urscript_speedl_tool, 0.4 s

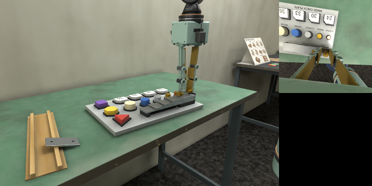R 190 211 761, 1 100 0, 83 0 55, 34. Base. Camera 1153, 0 31 95, 100 0 0

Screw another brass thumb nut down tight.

speedl(in_tool([-0.066, 0.005, 0.001, 0.00, 0.00, 0.00]), a=5)
rq_move(208)
set_base([0.000, 0.000, 0.000])
